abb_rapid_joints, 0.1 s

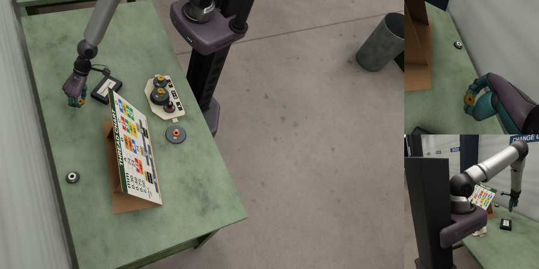R joints 19 62 24 83 9 7 -49, 671 38 87, 0 -1 -100, 89 45 0, 21, tips 15 28 124, 24 64 125, 6 64 125, -9 41 58, -21 40 52. Torso joints 826. Base. Camera 902 836 1335, -41 -28 -87, -78 59 18
MoveAbsJ [19.0,61.9,24.3,83.3,9.2,6.8,-48.6], vmax, fine, tool0;
g_MoveTo 21.0;
Set_thumb [15.1,27.8,124.5];
Set_index [23.9,63.9,125.4];
Set_middle [6.4,63.7,125.4];
Set_ring [-9.4,40.5,57.7];
Set_little [-21.2,39.9,52.3];
Set_torso [825.6];
Set_base [0.0,0.0,0.0];

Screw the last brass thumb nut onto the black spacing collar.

MoveAbsJ [25.8,55.7,30.8,98.5,7.2,2.0,-51.9], vmax, fine, tool0;
g_MoveTo 6.3;
Set_thumb [16.9,48.1,118.0];
Set_index [22.0,52.7,121.8];
Set_middle [6.0,53.2,121.3];
Set_ring [-10.4,41.5,56.7];
Set_little [-20.9,40.1,52.0];
Set_base [0.0,0.1,0.0];
